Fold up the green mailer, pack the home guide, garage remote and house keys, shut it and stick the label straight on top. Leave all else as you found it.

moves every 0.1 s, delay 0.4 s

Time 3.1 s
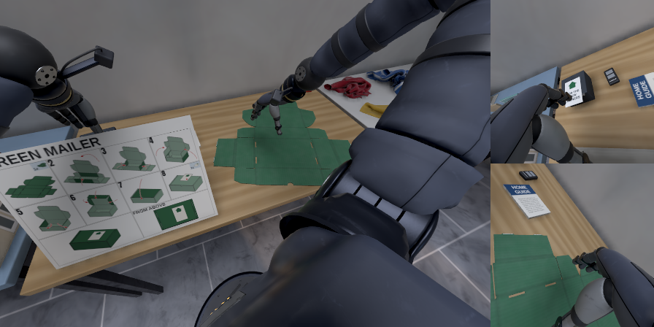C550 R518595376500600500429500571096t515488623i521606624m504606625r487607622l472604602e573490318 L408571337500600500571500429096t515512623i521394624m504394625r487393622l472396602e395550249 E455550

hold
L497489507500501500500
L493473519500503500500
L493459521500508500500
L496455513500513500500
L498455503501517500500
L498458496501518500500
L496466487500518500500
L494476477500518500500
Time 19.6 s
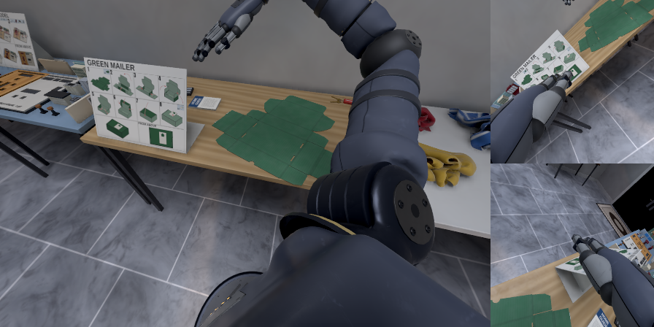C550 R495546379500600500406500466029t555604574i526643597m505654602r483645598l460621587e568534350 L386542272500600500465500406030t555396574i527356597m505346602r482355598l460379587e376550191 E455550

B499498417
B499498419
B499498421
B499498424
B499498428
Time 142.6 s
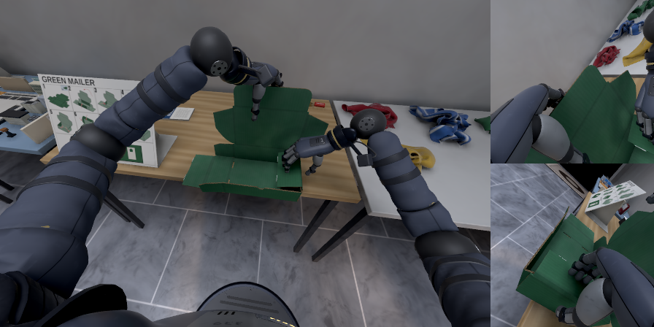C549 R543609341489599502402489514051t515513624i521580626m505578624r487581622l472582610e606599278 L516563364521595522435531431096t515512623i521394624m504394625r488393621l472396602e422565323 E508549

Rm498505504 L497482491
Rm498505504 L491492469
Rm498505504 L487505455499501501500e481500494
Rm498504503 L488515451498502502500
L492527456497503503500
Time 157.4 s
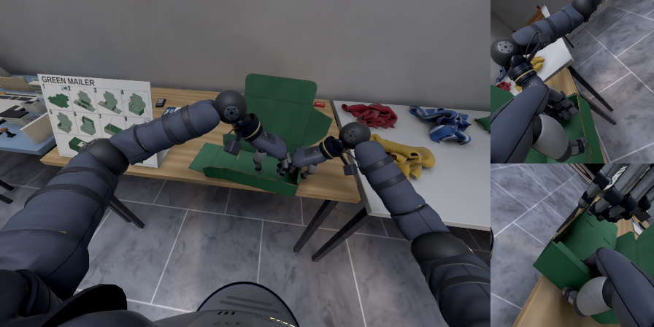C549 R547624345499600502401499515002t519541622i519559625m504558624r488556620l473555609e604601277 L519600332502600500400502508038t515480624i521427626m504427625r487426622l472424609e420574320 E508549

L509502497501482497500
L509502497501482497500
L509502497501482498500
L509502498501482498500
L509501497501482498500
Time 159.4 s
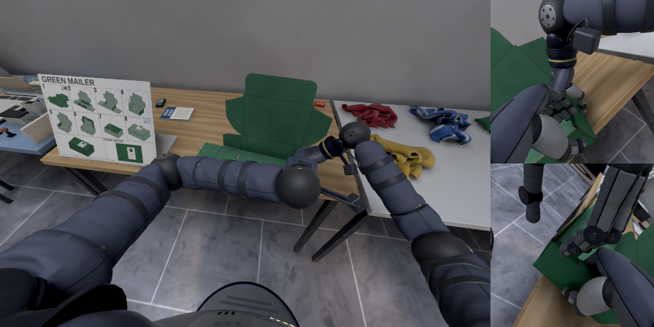C549 R546624345499600502401498515002t519541622i519559625m504558624r488556620l473555609e604601277 L542605325508598518461520410038t515479624i521427626m504427625r487426622l472424609e454586320 E508549

L500522501
L500524501
L500523501m501502504
Lm501503505
Lm501503506
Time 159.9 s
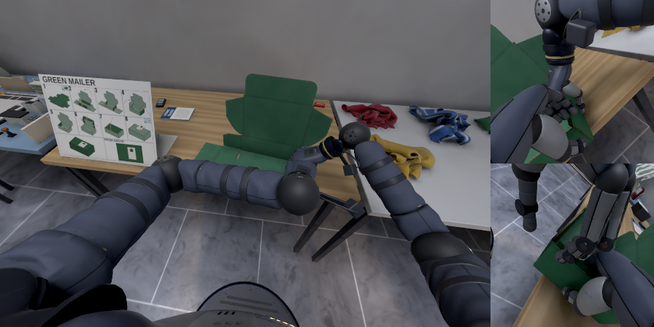C548 R547624345499600502401499515002t519541621i519559626m504558624r488556620l473555609e604601278 L542608325509597522462524410038t515479624i521427626m504426622r487426622l472424609e454587320 E508549

hold
L499521500m501503507
hold
L500520500m501503508
L500511500m501502508
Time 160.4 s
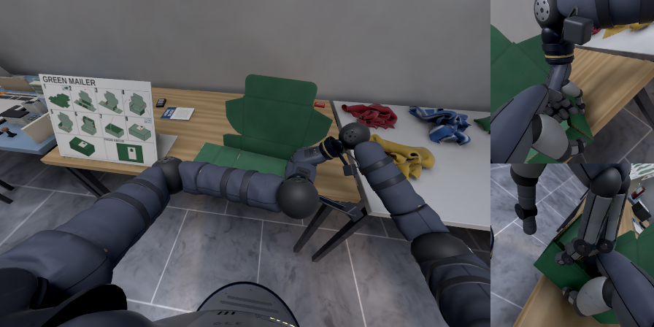C548 R547624345499600502401499515002t519542621i519559626m504558625r488557620l473555609e605601278 L543609326510597524463526411038t515479624i521427626m504427620r487426622l472424609e454588319 E508549

R500514499 L500500501m501501508
R500507500 L500491502
R501501500 L498484503495502501500t500503500i500497500m501496503r500498500l500497500e498489505
R501500497499498499500 L484483505496508501500t500504500i500496500m500495498r500497500l500496500
R500500495499496499500 L469488506496514502500m500495496r500497500
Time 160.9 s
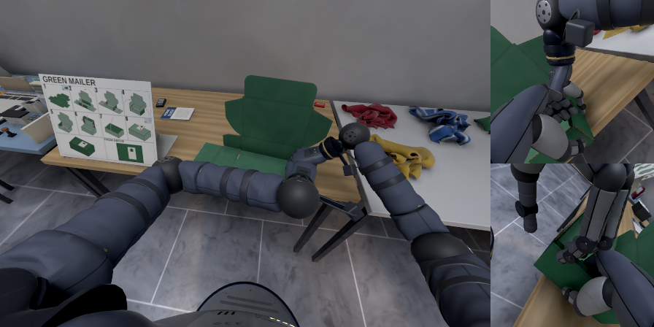C548 R547624345499600502401499515002t519542621i519559626m504558625r488557620l473555609e605601278 L542608325509597524462525411037t515479624i521427626m504428625r487426622l472424609e454587320 E508549

R499500494499495500500 L460493506496517502500m499497495
R499500495500495500500 L460494507496518502500
R501501494500495500500 L461495508497518502500
R501501494500494500500 L463496509497518502500e444488490
R500501494500494500500 L464498510497518503500
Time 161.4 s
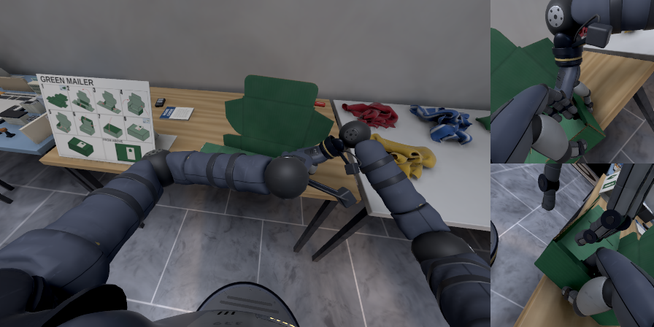C549 R547624343500600500401500512002t519542621i519560626m504558625r488556620l473555609e604600277 L535601326508598516452518414044t515483624i521423626m505424628r487423622l472421609e445583321 E508549

R500500495500495499500t499527486i501476490l500499500 L465498513498518502500
R500500497 L467500515498518502500
R500500499500499500500 L469501516498518502500
R500501499 L470501517499518502500
L470501517499518502500
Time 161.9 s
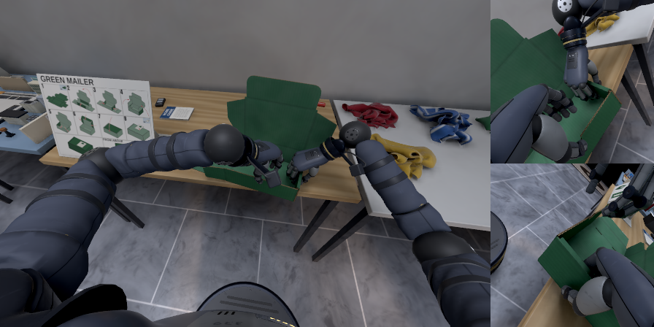C549 R547623340499600500400499502001t521542621i519561626m504557625r488555619l473555609e605600277 L515599329508599507426511434045t515483624i521423626m504423625r487423622l472421609e416578316 E508549

Rt497526486i501475489l500499500 L470502517499518502500
L470502517499518501500
L470502518500519501500
L472502516500518502500
L483501510500511501500
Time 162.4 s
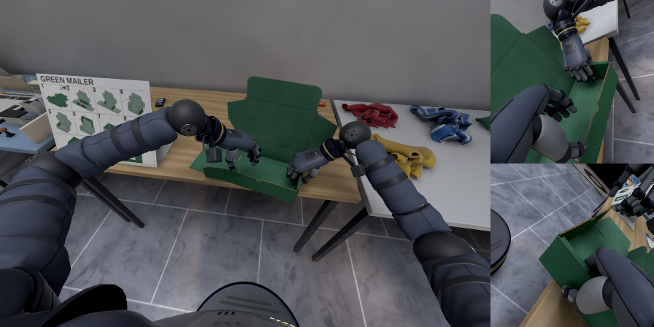C549 R547623339500600500400500500001t521543622i518561626m504557625r488555619l473554609e605600276 L498598338506600502408506461045t515483624i521423626m504423625r487423622l472421609e398573308 E508549

Rt494527485m500494497l500501500
hold
L500501499500500501500
L500501500
hold
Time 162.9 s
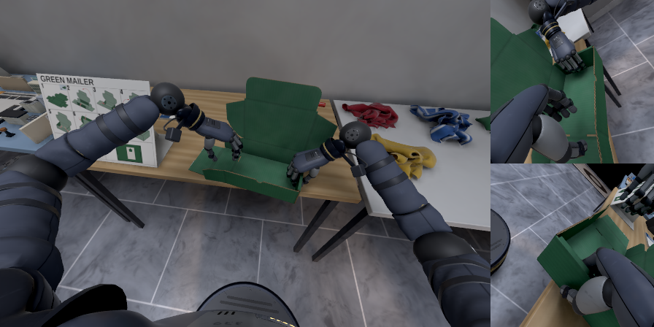C549 R547623339500600500400500500001t523542622i523561626m504556624r488555619l473553609e605600276 L484599346505600500401505489045t515483624i521423626m504423625r487423622l472421609e394572304 E508549

hold
L504503502500507501500
L508506504500514501500
L510508505500517501500
L509509505500516501500
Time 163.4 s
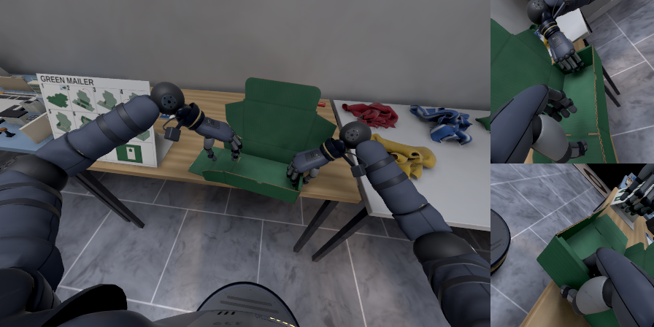C549 R547623339500600500400500500001t522542622i523561626m504556624r488555619l473554609e605600276 L484599346504600500401504490045t515483624i521423626m504423625r487423622l472421609e394572305 E508549

L508513504500516502500
L507518502501516502500e516503509
L504530498501513501500
Rt493527485i497474488m501495497l500499500 L500537493500509500500
L497527487
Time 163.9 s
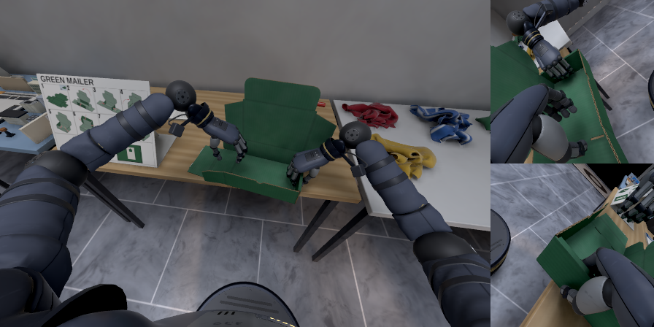C549 R547623339500600500400500500001t522542622i523561626m504556624r488555619l473554609e605600276 L488603348502600499401502515045t515483624i521423626m504423625r487423622l472421609e401573309 E508549

L495510485
L496501484500497500500
L498499483500494500500
L499499483500492500500
L500500483500492500500
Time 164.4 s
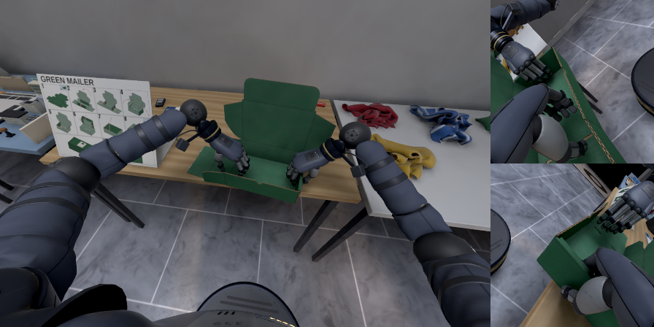C549 R547624339500600500400500500001t521542622i520561626m505557624r488555619l473553609e605600276 L488617344500600499405501532045t515483624i521423626m504423625r487423622l472420609e405579310 E508549

L501500483500492500500
L501500484500493500500
L501500490500496500500
Ri499476489m500492497 L500500496
hold
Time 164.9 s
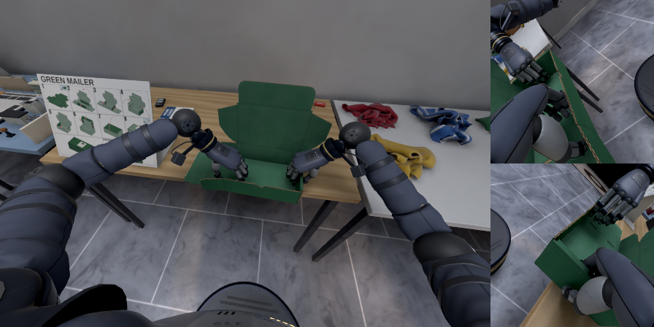C549 R547624339500600500400500499002t520542622i520560626m505558625r488556620l473553609e605600276 L488616336500600500402500520045t515483624i521423626m504423625r487423622l472420609e398579305 E508549

L500500500499500500500
hold
hold
R500501500t495530484i493476488m500494497l501499499 L493501511500496499500
R501501500 L485502520500493498500
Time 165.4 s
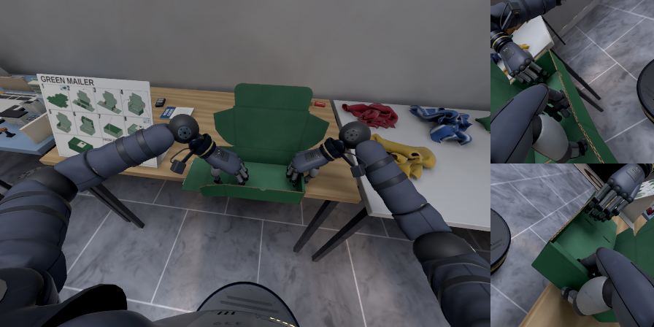C549 R547624339500600500400500499002t520541622i526559626m505558625r488557620l473554609e605600276 L488616332500600500401500515046t515483624i521423626m504423625r487423622l472420609e395579303 E508549

R507501500 L477503524500494498500
R514501501 L473503524500496498500e489494492
R519501500t497529484i497476489m501493497l502499500 L472503524
R519501500 L472503523500498499500
R519501500 L472503523500498499500
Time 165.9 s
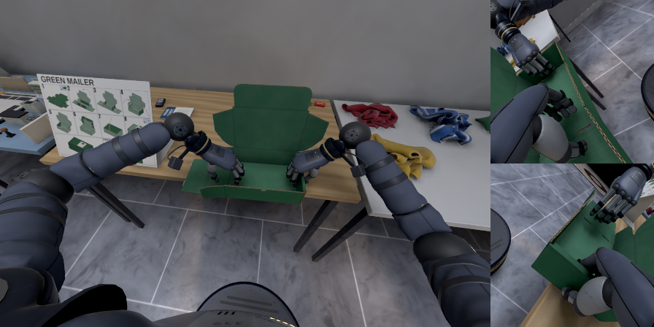C549 R547624339500600500400500499003t519541622i523559626m504558625r488557620l473555609e605600277 L484617337502600499400502509046t515483624i521423626m504423625r487423622l472420609e394579302 E508549

R517501500i500478490r500497499 L473502522500497499500
R511501500 L483501514
hold
Rt500529484i498476489
hold
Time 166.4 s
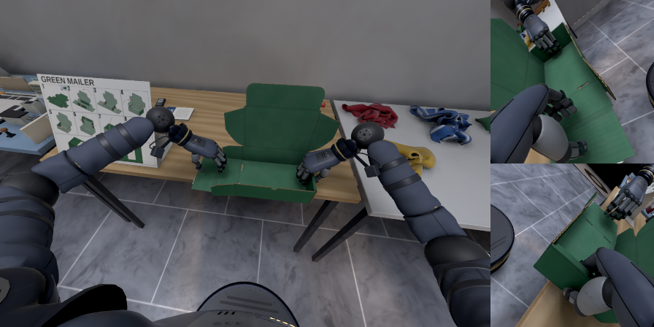C549 R556624339500600500400500499003t517541622i519559626m505559625r488557620l474555609e609599274 L469619350505600499400505504046t515483624i521423626m504423625r487423622l472420609e389577298 E508549

hold
hold
Rt500524488i500480492m500495498r501497499l499499499 L500503518499498499500
Rt499521491i500482493m500496499 L501506535497497498500
Rt499518492i500484494r501498499 L503507544494497499500
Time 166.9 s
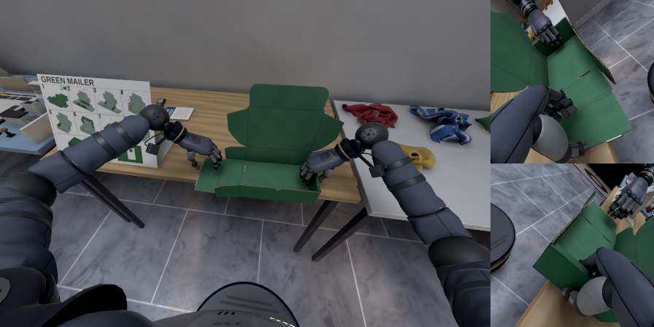C549 R558624339500600500400500499003t517541622i520559626m505559625r488557620l474555609e610598273 L466619352505600499400505503046t515483624i521423626m504423625r487423622l472420609e388577297 E508549

R500500501500501500500t499513495i499488496m500497499r500499500l500500501 L505505544491498501500
R500498499500506500500t499505499i500496499m500499500l501500500 L510503540490498501500
R500495498500511500500t500500499i500501500m500501500r500501500l500501500 L516502534490499501500
R500495498500509500500t500499500i500502500m500502500r500502500l500502500 L527503519493499501500e540492523
R500495500t500498499i500504499m500503499r500503500l500502500 L534502505496500501500
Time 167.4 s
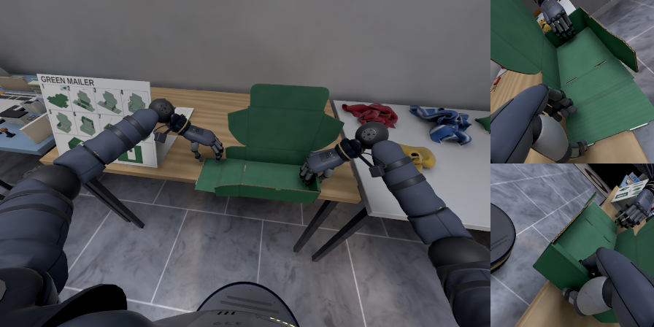C549 R558624339500600500400500499003t518541622i520560626m505559625r488557620l473555609e610598273 L466621366507599493400507499046t515483624i521423626m504423625r487423622l472420609e396579304 E508549

R500482503t500497500i500504500m500504500r500504500l500504500 L524502499
R499467506t498486501i500511500m500512500r500512500l498515500
R499459507t497483501i501510500m499510500l499515500 L500501499500500500500
R497461507t498492501i501501499m499502500r499504501l499508500 L499500500
R483471508501500500500t499491500i501505499m499506500r499508501l500509500
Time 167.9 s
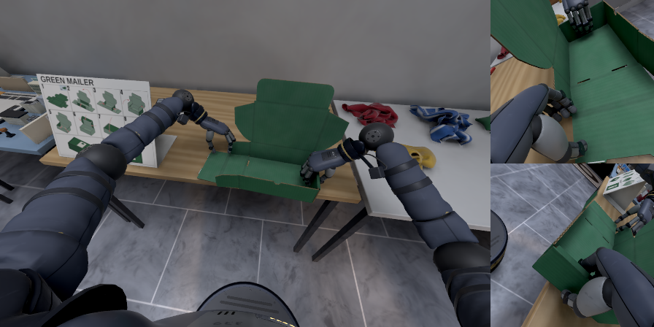C549 R558621339500600500401500511011t518536623i520562626m505561625r488560621l474558609e611598271 L478622377506598479400505497045t515483624i521423626m504423625r487423622l472420609e418576318 E508549

R468484508502500501500t500487500i500513500m500513500r500514501l500515500
R459496509503500501500t500479500i500522500m500518500r500518501l500519499 Lm501501500
R460506509504500501500m500517500r500515500l501514499
R474522506r500511499
R490537503
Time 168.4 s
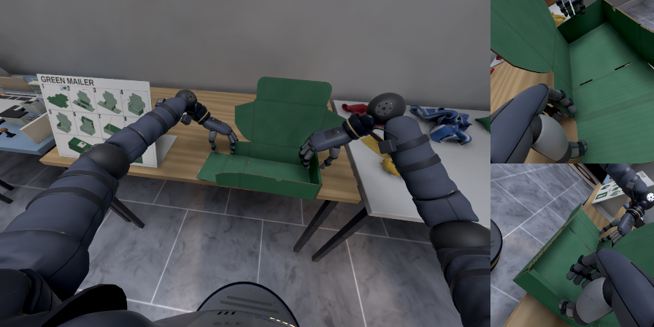C549 R554603343500600501401500511035t515521624i521572625m504572625r487572622l472574610e609591280 L479622377506598479400505497046t515483624i521423626m504422625r487423622l472420609e419576318 E508549

R499543501m500502500l499503499
R500541500r500501500 L500500498500499500500i499500499
R500532499 L496500489500495499500
R500521499 L492500480500491498500
R500516499501500500500 L492500477500486497500
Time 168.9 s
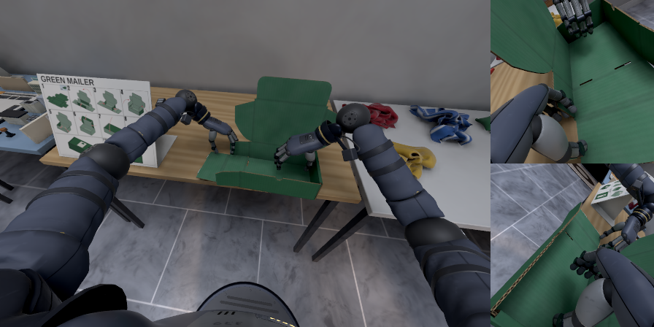C549 R540614346499600505401498511075t515502624i521592625m504592625r487592621l473592608e601596283 L479622376506598479400505497045t515483624i521423626m504423625r487423622l472420609e420576318 E508549

R500515500t500499500 L495501479501483496500
R501515500 L498501480502482495500m501502500
R502515500t500501501 L501503480504483496500i499501501
L504504480506483497500m501504499
L507504479508484499500m501505499
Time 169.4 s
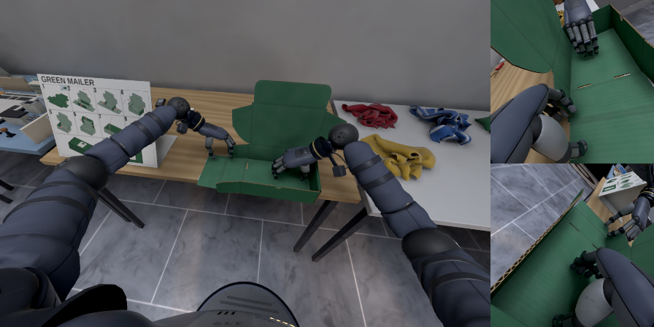C549 R540625346499600506401498511076t515501624i521592625m504592625r487593621l472594607e601602279 L478622369512598482402508482047t515483624i521422625m503421626r487423622l472420609e408580312 E508549

Ri500501500 L511503476510485501500
L517503474511487502500
Rt500502501 L525502475508490501500i500501500
Rm500502500 L531501478504492500500e508510503
L535500483501492500500m502500500
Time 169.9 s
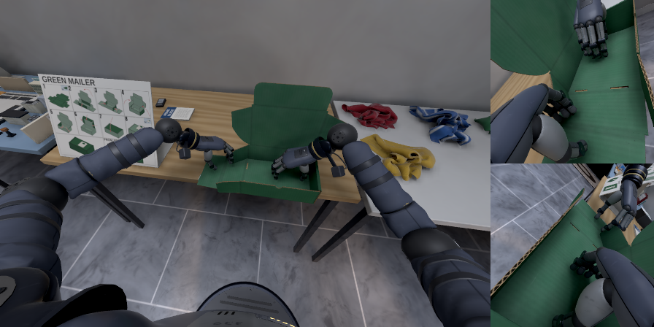C549 R540625347500600506401499511076t515500624i521591625m504592625r487593621l472594607e601601280 L480623359519598499412517455046t515483624i520423626m504423625r487423622l472420609e391582298 E508549

Rt500503500i499502500 L538500488501493500500
L540499495501495500500i497504499m503498500
Ri500500501m500499500 L540499502500495500500i500501500m502498501
Rt500507501i500496501m500497500 L539500509500495500500i500499500m501497500
L535501511500496500500
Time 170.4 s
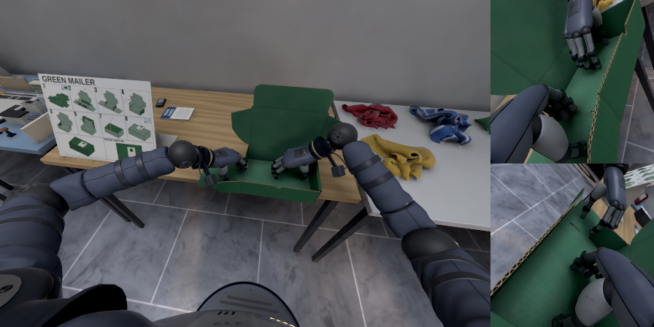C549 R540625347500600506401499511077t515500625i521591625m504593625r487593621l472594607e601601280 L494623347517598511422520441044t515483624i522422626m503426625r487423622l472420609e392585296 E508549

Rt500505501i500497500 L522501508m500498500
Rt500504501i500498500 L509501504500499501500m500498500
Lm498500500
Rt500503500i500499500m500501500
Rt500504500i500499500
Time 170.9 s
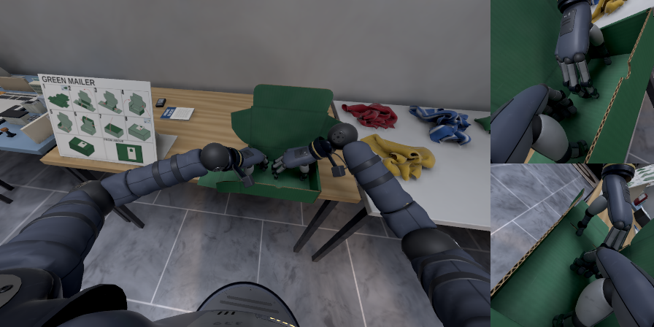C549 R540625347500600506401499511075t515501624i521591626m504591625r487593621l472594607e601601280 L512623349516598513427521435045t515483624i521423626m506423625r487423622l472420609e409594305 E508549

Rt500505500i500498500m499500500 Lr500499500
hold
Rt500504501i500499500
hold
Rt500503500m501501500
Rt500502500
Ri500500501
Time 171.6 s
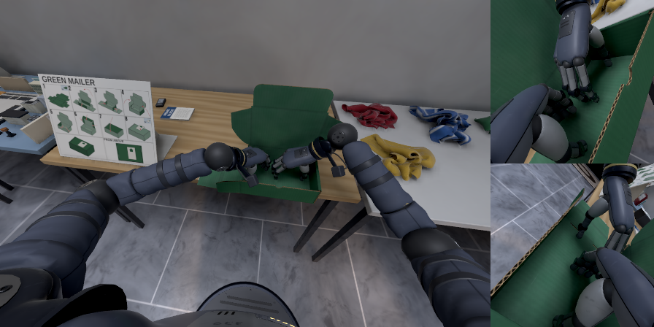C549 R540625347500600506401499511076t515500624i521591625m503591625r487593621l472594607e601601280 L513622349515598514427521434046t515483624i521423626m504423625r487422622l472420609e412594306 E508549

L501502503
L501503504
L501503504
L501503503
hold
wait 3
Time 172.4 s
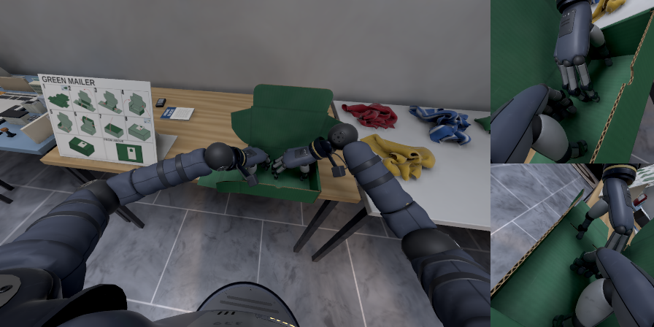C549 R540625347499600506401498511076t515500624i521591626m504592625r487593621l472594607e601602280 L513623350515598514427521434046t515483624i521423626m504423625r488422622l472420609e412595306 E508549

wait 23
L499501502
L487501498500502500500
L473502495500504500500
L465503495499504500500
L465503497499505500500e465483484
L466502503499506500500e468479486
L467502510499506500500
L468502516499507500500
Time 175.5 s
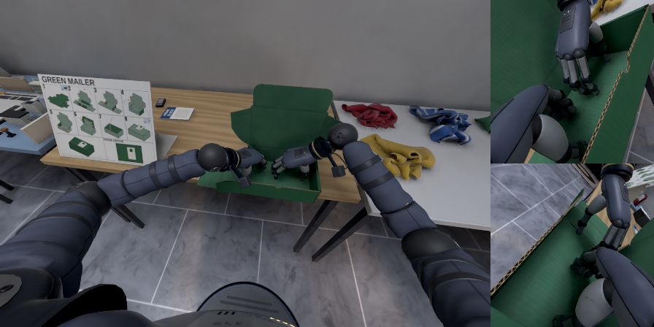C549 R540625347499600506401498511076t515500624i521592626m504592625r487593621l472594607e601601280 L507623348516598514426521437046t515483624i521423626m504423625r488422622l472420609e405593303 E508549

L469499518499507501500t500504500i500496500m500496500r500496500l500496500
L473487511499506502500t500514500i500488500m500488500r500488500l500489500
L478473501499505502500t500515500i500486500m500485500r500486500l500487499
L489464493498508504500m500489500
L500463489497511506500l500496499
